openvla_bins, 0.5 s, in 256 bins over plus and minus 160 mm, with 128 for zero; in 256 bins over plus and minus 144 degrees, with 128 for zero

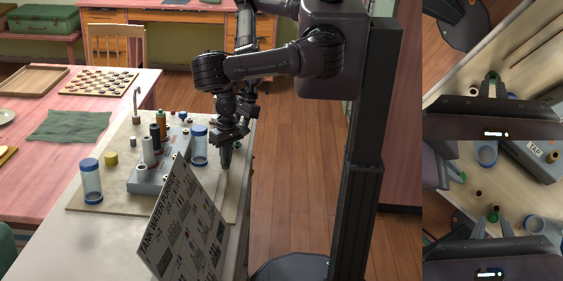R 96 -28 1799, -24 92 32, -59 -40 70, 32. L 50 65 1696, 0 87 49, -80 29 -52, 12. Base. Camera 922, 0 -87 -49

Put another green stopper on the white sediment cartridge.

128 128 128 128 128 128 75 113 69 93 128 128 128 19 128 128 128
